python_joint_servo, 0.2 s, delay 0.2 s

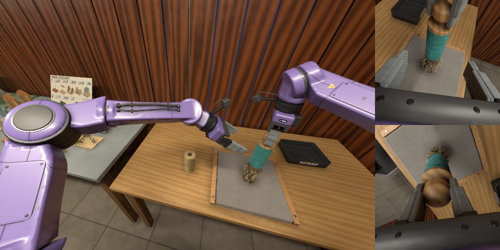R joints 133 46 66 90 76 123 -68, 508 -249 306, 0 0 -100, 91 -40 0, 40. L joints 125 22 66 96 -11 -34 143, 494 -133 298, 8 -84 -54, -99 -10 0, 94. Torso joints 614. Base. Camera 136 6 624, 79 11 -61, 13 -99 0
right.servo_j([2.318, 0.802, 1.156, 1.574, 1.322, 2.141, -1.194])
right.gripper.move(0.040)
left.servo_j([2.180, 0.387, 1.149, 1.668, -0.199, -0.588, 2.487])
left.gripper.move(0.094)
torso.move(0.614)
base.move(0.000, 0.000, 0.000)

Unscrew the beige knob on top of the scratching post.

right.servo_j([2.363, 0.786, 1.093, 1.572, 1.385, 2.093, -2.271])
right.gripper.move(0.031)
left.servo_j([2.179, 0.388, 1.149, 1.667, -0.199, -0.589, 2.486])
